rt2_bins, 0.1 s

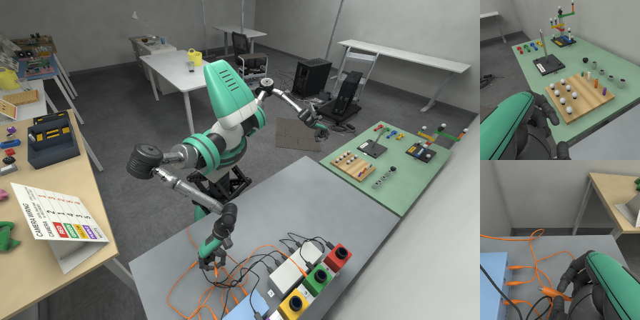R 411 -494 981, 42 -13 -90, -65 -73 -20, 0, tips 18 35 107, 19 55 109, 7 45 62, -10 43 56, -22 42 51. L 440 470 990, 44 -20 -88, -42 -91 0, 14, tips 17 -27 107, 17 -68 108, 6 -43 74, -10 -40 66, -21 -39 59. Base. Camera 627 -661 1748, -44 60 -68, 79 61 2

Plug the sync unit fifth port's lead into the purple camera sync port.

0 139 124 129 130 127 142 255 128 128 128 128 128 128 128 128 128 128 128 128 128 128 128 128 128 128 128 128 128 219 128 128 128 128 128 128 128 128 128 128 128 128 128 128 128 128 128 128
